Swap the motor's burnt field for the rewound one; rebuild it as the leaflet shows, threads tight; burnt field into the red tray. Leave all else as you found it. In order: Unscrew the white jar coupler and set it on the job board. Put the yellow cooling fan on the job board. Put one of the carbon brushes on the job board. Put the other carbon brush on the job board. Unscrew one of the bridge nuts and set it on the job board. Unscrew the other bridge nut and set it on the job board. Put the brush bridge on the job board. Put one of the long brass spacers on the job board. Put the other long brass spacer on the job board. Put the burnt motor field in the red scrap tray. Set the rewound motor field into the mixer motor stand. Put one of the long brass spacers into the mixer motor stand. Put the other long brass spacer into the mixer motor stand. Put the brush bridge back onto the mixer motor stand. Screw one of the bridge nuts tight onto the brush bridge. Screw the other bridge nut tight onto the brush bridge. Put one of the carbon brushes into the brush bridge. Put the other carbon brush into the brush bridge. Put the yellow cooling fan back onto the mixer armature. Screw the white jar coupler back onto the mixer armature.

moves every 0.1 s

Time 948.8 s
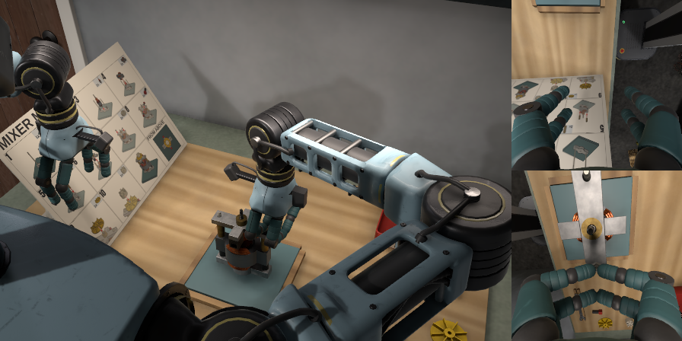C539 R506659400500600500556500583001t519491608i519508608m481506607r481494608e553595340 L422641415501600500460501408074t518545631i519455631m481455631r481545631e347591401

R490501492499573500500
R489501494499572500500t500505497m500495497r500505497
R490501496500560500500i500493496m500495496r500505496
R493501497500537500500
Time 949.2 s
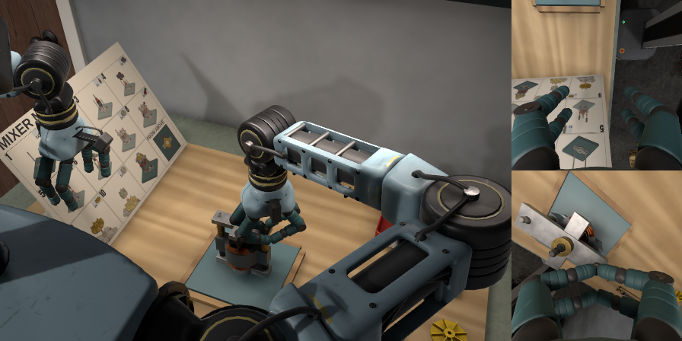C539 R503659398500600500599500516001t519491608i519508608m481506607r481494607e553595340 L422642415501600500460501408074t518545631i519455631m481455631r481545631e347590401

R497501498500517500500t500506496i500492495m500494495r500506495e499497501
hold
Ri500490495m500493495r500507495
hold
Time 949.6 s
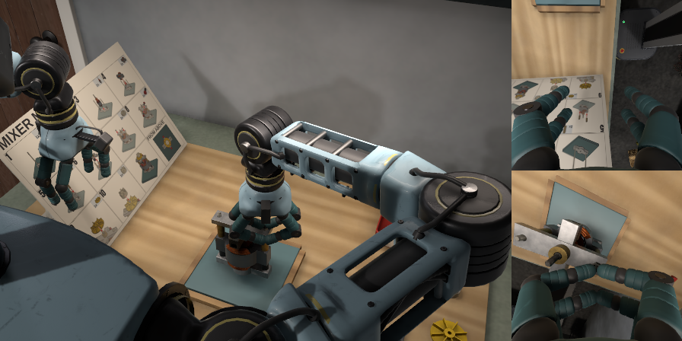C539 R502659398500600500600500500001t519492608i519508608m481505607r481494607e553594340 L422642416501600500460501408074t518545631i519455631m481455631r481545631e347591401

Rt500505496i500492496m500494496r500506496
Rt500502499i500498499m500498499r500502499
R500501499499495500500t500499500i500501500m500501500r500499500
R503501500499476500500t500497500i500504500m500503500r500497500
R507501501500454500500t500496500i500504500m500503499r500497499
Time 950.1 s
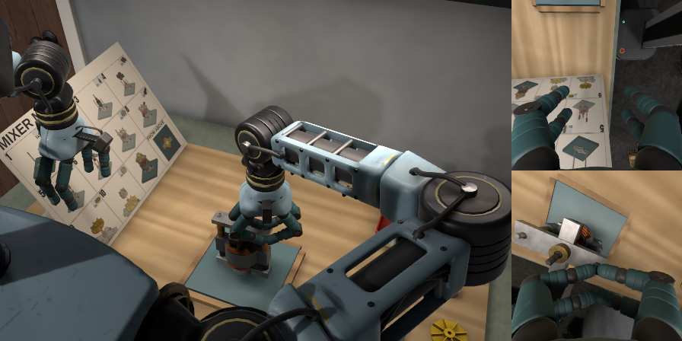C539 R503659398500600500600500508002t519491608i519509608m481507607r481493608e553594340 L422642415501600500460501408074t518545631i519455631m481455631r481545631e347591401

R509501503500437500500
R510500505500430500500m500502500
R508499506500428500500i500501500r500499500e498500503
R507499508500428500500m500502501r500498501e498499503
